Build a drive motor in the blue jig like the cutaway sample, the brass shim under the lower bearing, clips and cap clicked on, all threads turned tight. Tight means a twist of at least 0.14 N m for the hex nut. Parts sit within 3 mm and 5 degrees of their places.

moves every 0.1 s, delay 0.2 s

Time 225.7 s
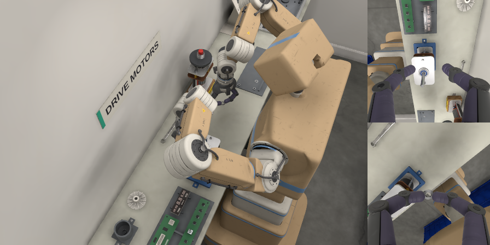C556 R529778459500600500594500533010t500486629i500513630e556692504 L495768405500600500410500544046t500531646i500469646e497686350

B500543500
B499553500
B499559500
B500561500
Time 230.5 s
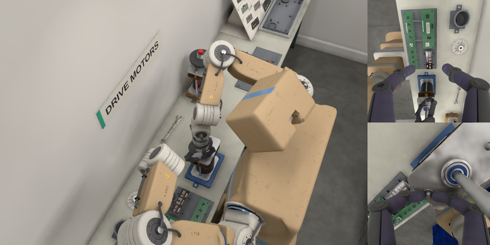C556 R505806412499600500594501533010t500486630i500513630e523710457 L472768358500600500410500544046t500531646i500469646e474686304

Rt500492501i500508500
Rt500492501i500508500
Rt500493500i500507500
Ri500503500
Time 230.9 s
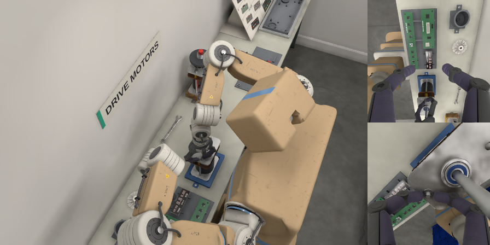C556 R506806412499600499594501533020t500481630i500517630e523710457 L472768358500600500410500544046t500531646i500469646e474686304

Ri500500501
Rt500499501
R501492501500501500500t500501501
R502480501500503500500t500505499i500498499
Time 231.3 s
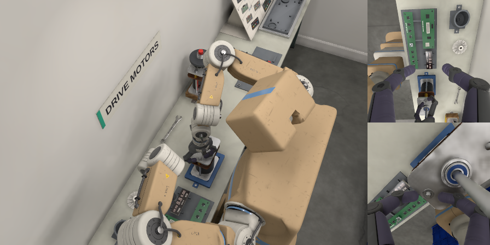C556 R506806412500600500594501533029t500476630i500521630e523710457 L472768358500600500410500544046t500531646i500469646e474686304

R505467506500506500500t500508498i500493497
R509455513500511500500t500509496i500490495e520471516
R516452524500516500500t500499501i500501501e528469526
R522457537500520500500e534474536
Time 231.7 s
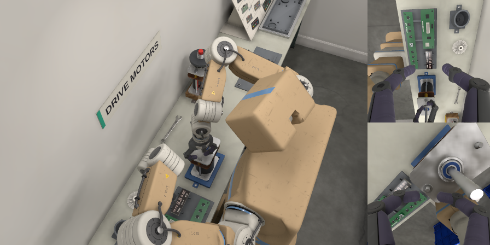C556 R506796413499600499596501527020t500481629i500518629e528702460 L472768358500600500410500544046t500531646i500469646e474686304

R526468548500523499500
R527480555500525499500
R526492559500527499500e542500547 L501499500
R525503561501529499500e545502542
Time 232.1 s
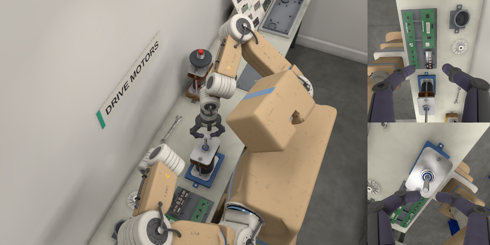C556 R516780432498600499600501493024t500479630i500520630e544694478 L472768358500600500410500544046t500531646i500469646e474686304

R523512561501531499500e542510539
R522518560501532499500e540515535
R521523559501533499500e539518532
R521527556501533500500e536523527
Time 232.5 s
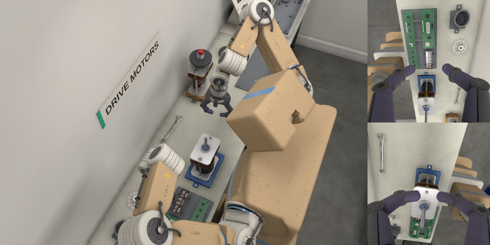C556 R526784458499600499588501452025t500479630i500520631e562698495 L472768358500600500410500544046t500531646i500469646e474686303

R522529555501534500500e536528525
R523529554501534500500
R524529552501534500500
R527530551501534499500
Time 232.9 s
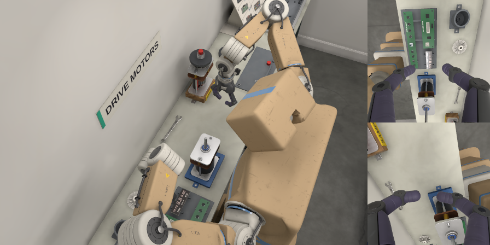C556 R535796481499600499555500416025t500479630i500520631e579709506 L472768358500600500410500544046t500531646i500469646e474686303

R529530551501534499500
R531530550502533500500
R534529550502533500500
R536528549502531499500
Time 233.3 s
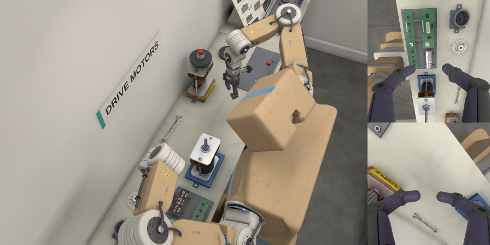C556 R544807499500600499516499401025t500479630i500520631e596723510 L472768358500600500410500544046t500531646i500469646e474686303

R537528548502530499500
R538528547502529500500
R539528546501527500500
R540527544501524499500
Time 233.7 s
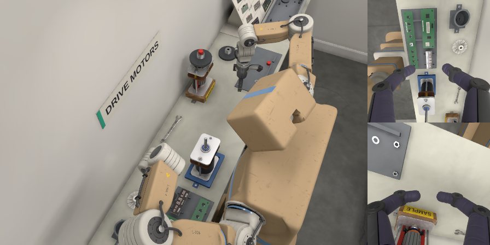C556 R559820519500600499472499404025t500479630i500520631e609734509 L472768358500600500410500544046t500531646i500469646e474686303

R539526542502521499500
R535524537502517499500
R529520530502512500500
R520514521502508500500e495505501
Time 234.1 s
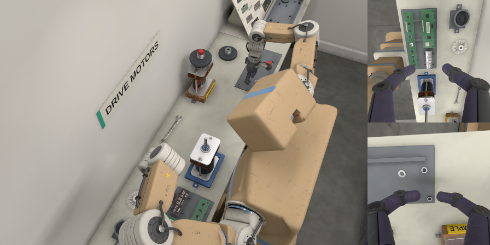C556 R575831537500600499442499418025t500479630i500520631e612738508 L472768358500600500410500544046t500531646i500469646e474686303

R513508513502505500500e495504501
Re497502500
R501499501
hold
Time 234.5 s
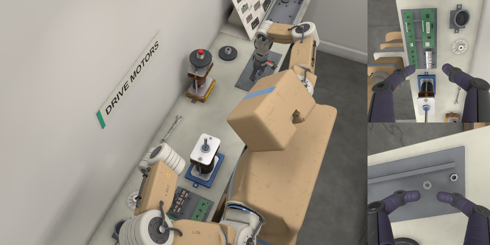C556 R582837545500600500434500425025t500479630i500520631e611739508 L472768358500600500410500544046t500531646i500469646e474686303

hold
R500500498500506500500
R500503497500511500500
R500510498500509500500
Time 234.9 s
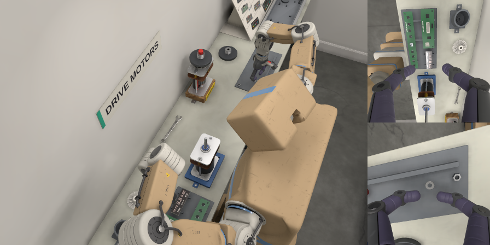C556 R582838545500600501433501426025t500479630i500520631e611739508 L472768358500600500410500544046t500531646i500469646e474686303

R500517498500505500500
R501517499
R501513499500501500500
R501507499
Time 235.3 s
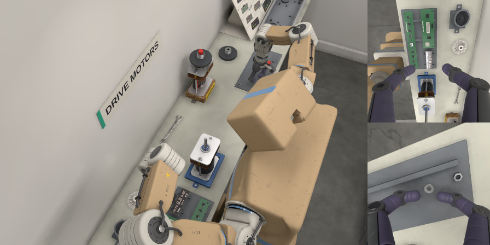C556 R582843544501600500425500434025t500479630i500520631e608740509 L472768358500600500410500544046t500531646i500469646e474686303

hold
R501500498
Ri500501501
Rt500505501i500496501
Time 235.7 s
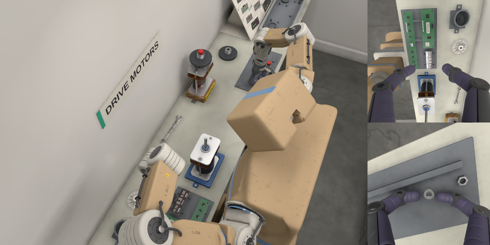C556 R582846545500600500425500434024t500479630i500520630e606741510 L472768358500600500410500544046t500531646i500469646e474686303

hold
Ri500496501
Rt500503501i500496501
Ri500496500
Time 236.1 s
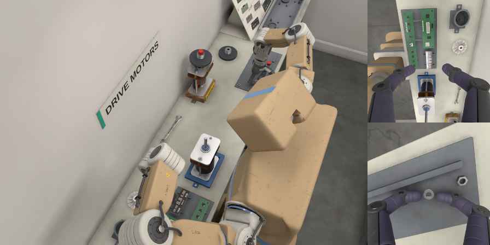C556 R582846544500600500425500434017t500483630i500517630e607741510 L472768358500600500410500544046t500531646i500469646e474686304

Rt500502500i500496500
Rt500503500i500496500
Rt500499500i500499500
Rt500501499i500496498
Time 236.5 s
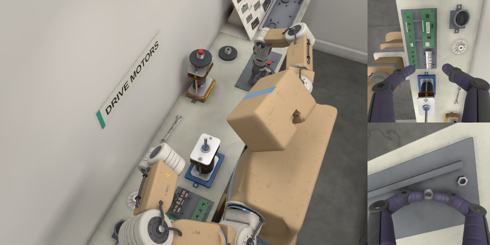C556 R582846545500600500425500434012t500485629i500514630e607741510 L472768358500600500410500544046t500531646i500469646e474686304

hold
Rt500502499i500496498
Ri500496499
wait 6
R501499499
R501495499
R500490498
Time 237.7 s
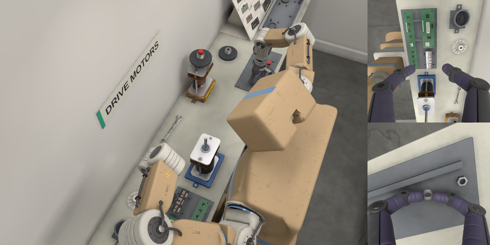C556 R582846544500600500425500434011t500485629i500513629e607741510 L472768358500600500410500544046t500531646i500469646e474686304

R496486495501499500500t500503499i500495498
R491484489500497500500
R483481478500494500500
R476477468500491500500t500503499
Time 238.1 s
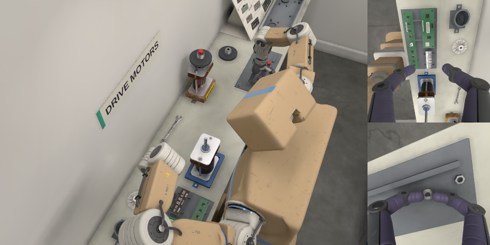C556 R581843543500600501425501433011t500485629i500513630e609740509 L472768358500600500410500544046t500531646i500469646e474686303

R470473458500487500500
R466471451500484500500
R465472446499481500500
R466473444499479500500
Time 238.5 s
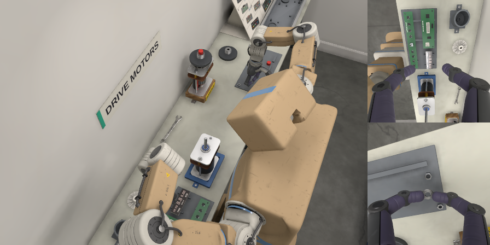C556 R568832527500600501439501421011t500485630i500513630e612738508 L472768358500600500410500544046t500531646i500469646e474686303

R466474443499478500500
R467475442499477500500
R468477441498476499500
R468477439498475499500e444476503
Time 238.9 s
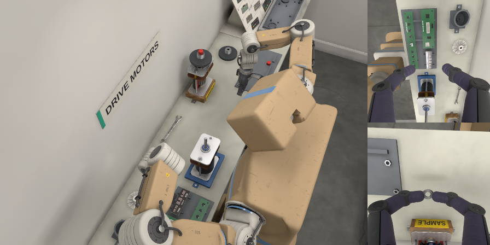C556 R554821504500600502466502406011t500485630i500513630e603735511 L472768358500600500410500544046t500531646i500469646e474686304

R469478440499476500500e439467497
R469477439499477500500e433466489
R470478439498479499500e432467480
R470479438498480499500e433465471
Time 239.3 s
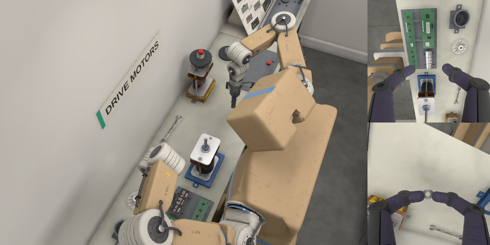C556 R542814483499600502496502400011t500485630i500513630e578723510 L472768358500600500410500544046t500531646i500469646e474686304

R471478438499481500500
R471477438499483500500
R472477440499488499500
R474478444499493499500
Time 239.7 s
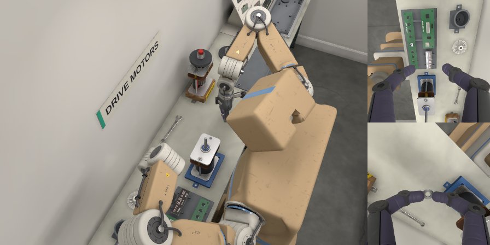C556 R529805459499600502524502403011t500485630i500513630e552710496 L472768358500600500410500544046t500531646i500469646e474686304

R480481457499497500500e475484466
R486485469
R492493482
R497501491
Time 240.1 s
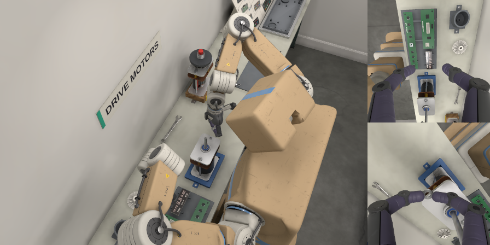C556 R518797438500600502533501406011t500485630i500513630e539703480 L472768358500600500410500544046t500531646i500469646e474686304

R500504498
hold
R501499500
hold
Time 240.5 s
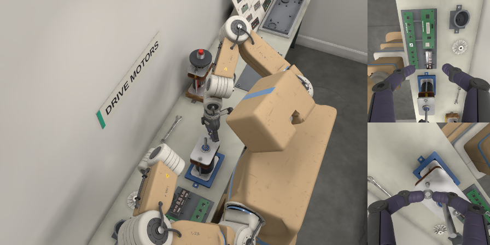C556 R517797435500600501533501406011t500485630i500513630e537704479 L472768358500600500410500544046t500531646i500469646e474686303

R501500500
R502506500499500500500
R502512500
R502514500
R501511500
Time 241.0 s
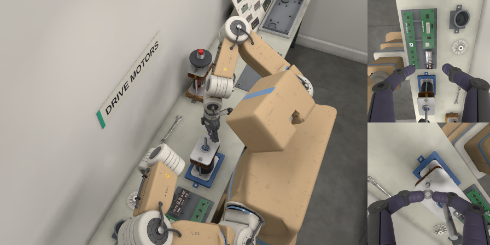C556 R517799435500600500533500406011t500485630i500513630e536706479 L472768358500600500410500544046t500531646i500469646e474686303

R501508500
R501507500
R501507500
R502506500
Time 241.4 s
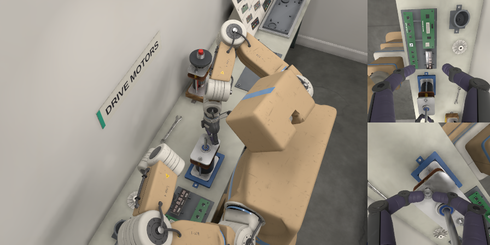C556 R517804435500600500533500406011t500485630i500513630e534709479 L472768358500600500410500544046t500531646i500469646e474686303

hold
R501500500
hold
hold
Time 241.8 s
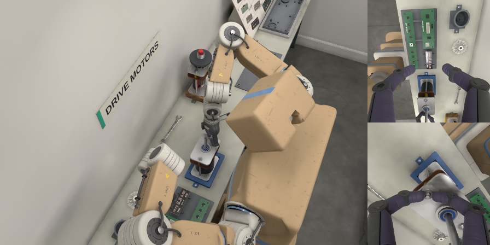C556 R517806435500600500533500406011t500485630i500513630e534711479 L472768358500600500410500544046t500531646i500469646e474686303

Rt500502500i500496498
Rt500501500i500499499
Rt500499500i500501500
Rt500496500i500503500
Rt500494500i500506500
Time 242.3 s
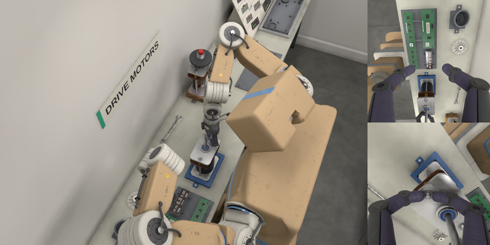C556 R517806435500600500533500406011t500485630i500513630e534711479 L472768358500600500410500544046t500531646i500469646e474686303

Rt500494500i500507500
hold
Rt500497500
Rt500499500
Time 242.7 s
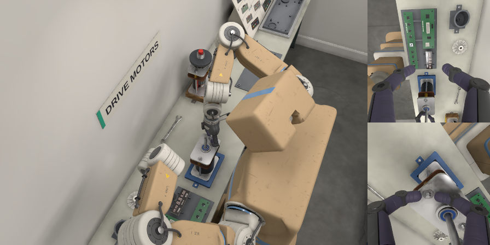C556 R517806435500600500533500406024t500479630i500519630e534711479 L472768358500600500410500544046t500531646i500469646e474686303

hold
R502498500t500501500
R502494501
R503490505
R507491514500498500500
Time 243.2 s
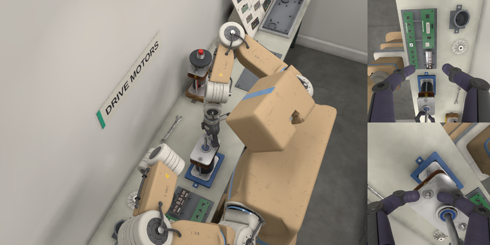C556 R517805435500600500533500406025t500478630i500520630e534710479 L472768358500600500410500544046t500531646i500469646e474686303

R512496525500497500500
R518501539500495500500e530501533
R522505549500492500500e539506539
R525509555500488500500e547511541
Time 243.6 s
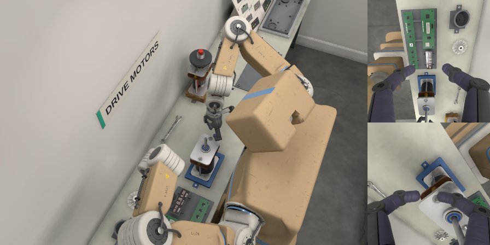C556 R521804445500600500537500407025t500479630i500520630e542709488 L472768358500600500410500544046t500531646i500469646e474686303

R526512559500486500500e553516539
R525514559501484500500
R525516558501483500500
R525518556501483500500
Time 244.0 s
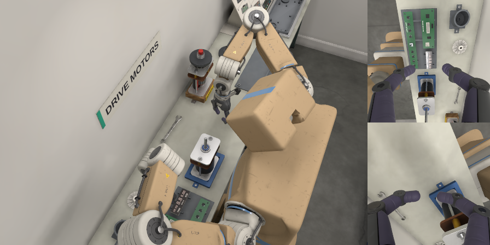C556 R531809469500600499554499416025t500479630i500520630e565715505 L472768358500600500410500544046t500531646i500469646e474686303

R524519556501483500500
R524520558501483500500
R523520558501483500500
R523520558502483501500
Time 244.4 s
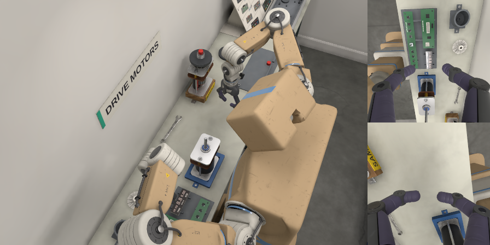C556 R542817493500600498573499431025t500479630i500520630e587726511 L472768358500600500410500544046t500531646i500469646e474686303

R522521559502484501500
R521521557502487500500e513516500
R520522556502489500500e506515501
R518521551502493500500e498512502
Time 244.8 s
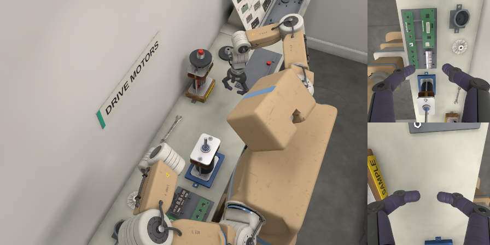C556 R551827517500600498586499449025t500479630i500520630e598733511 L472768358500600500410500544046t500531646i500469646e474686303

R515519545501496500500e491511501
R509515533
R505510521502499501500
R502504510502500501500
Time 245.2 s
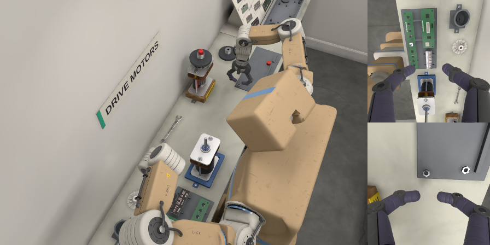C556 R558836536501600498589499455025t500479630i500520630e597738511 L472768358500600500410500544046t500531646i500469646e474687303

R501500503
hold
hold
hold
hold
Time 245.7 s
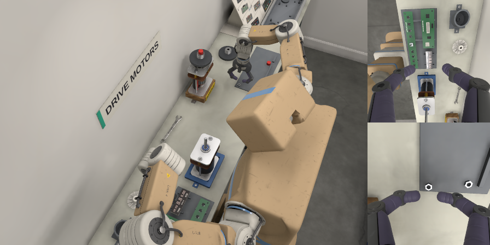C556 R559837539500600500589500455025t500479630i500520630e596738512 L472768358500600500410500544046t500531646i500469646e474687303

R499498498
R499498497
hold
R500498498
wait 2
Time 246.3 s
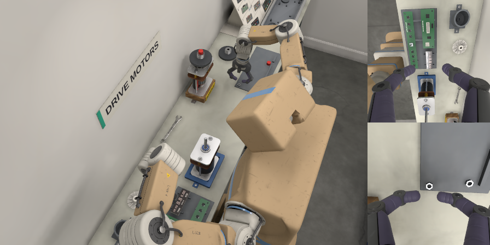C556 R558837538500600500589500455025t500479630i500520630e596738512 L472768358500600500410500544046t500531646i500469646e474687303

R501508499t500501500i500498500
R501516498t500504498i500493497
R501517499t500502499i500497499
R501514499t500506498i500492497
R500508499t500499502i500503502
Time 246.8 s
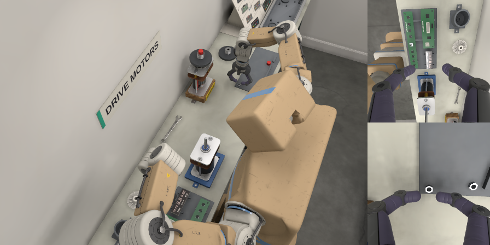C556 R559843538500600499589500455018t500481629i500516629e594740512 L472768358500600500410500544046t500531646i500469646e474687303

hold
hold
Rt500499500
Rt500506499i500495500
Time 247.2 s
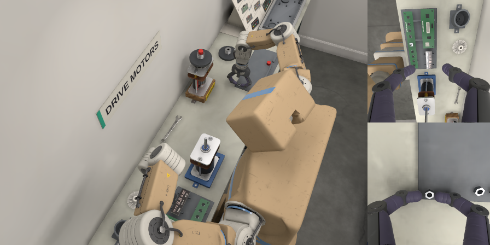C556 R559845538500600500589500455021t500481630i500518630e593741512 L472768358500600500410500544046t500531646i500469646e474687303

Rt500506500i500495500
Ri500495500
Rt500503500i500495500
Rt500503500i500495500
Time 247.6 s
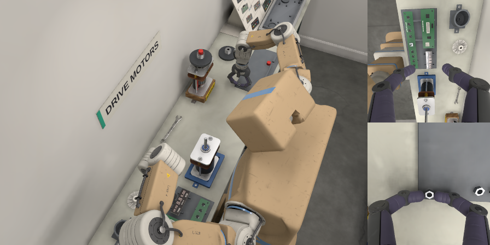C556 R559845538500600500589500455012t500486630i500514631e593741512 L472768358500600500410500544046t500531646i500469646e474687303

Ri500495500
Rt500499499i500498499
Rt500501498i500496497
hold
Rt500504498i500495497
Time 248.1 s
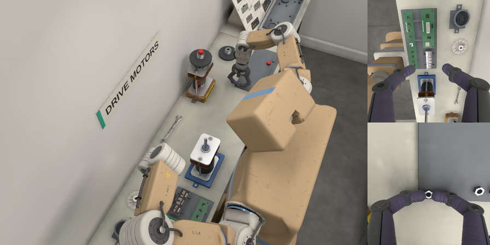C556 R559845538500600500589500455009t500486630i500511631e593741512 L472768358500600500410500544046t500531646i500469646e474687303

Ri500496499
hold
hold
Rt500503499i500495498
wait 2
R501498498
R501494498
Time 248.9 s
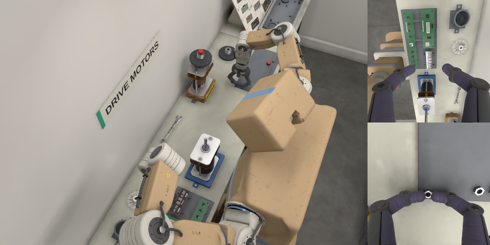C556 R559845538500600500589500455008t500487630i500511630e593741512 L472768358500600500410500544046t500531646i500469646e474687303

R500490498
R498486494500499500500
R496484488500498500500
R492478477500497500500
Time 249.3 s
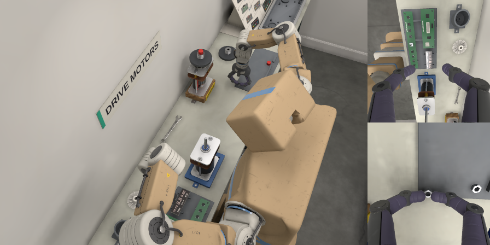C556 R558842537500600499590500456007t500487630i500511630e595740512 L472768358500600500410500544046t500531646i500469646e474687303

R488472466500495500500
R483466455500492500500
R481462449500489500500
R480460446500488499500
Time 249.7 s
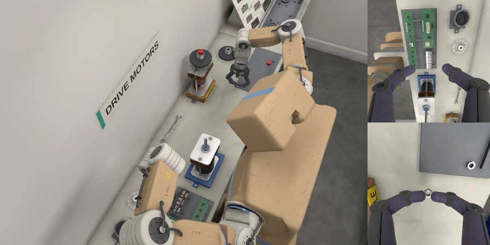C556 R552830522499600500593501464007t500487630i500511630e599737511 L472768358500600500410500544046t500531646i500469646e474687303

R480461445499487499500
R479462444499486499500e473478501
R479463445499486500500e467467498
R479463443499485500500e462459494
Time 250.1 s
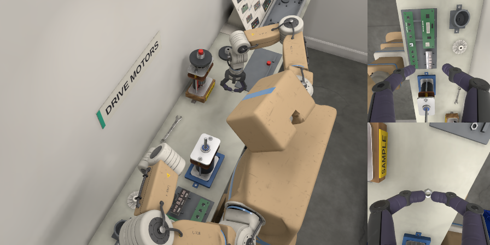C556 R543814500499600501598501483007t500487630i500511630e594731511 L472768358500600500410500544046t500531646i500469646e474686303

R480465442499484499500e456458488
R480466443499484499500e455459483
R479466443498484499500e455462478
R478467442498484499500e455465473
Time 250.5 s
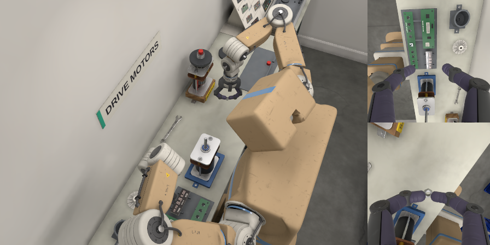C556 R534800478499600501600501505007t500487630i500511630e577714507 L472768358500600500410500544046t500531646i500469646e474686304

R478468441499485499500e456468468
R478470440499485500500e459471464
R477472439498486500500e461475460
R476474439498486499500
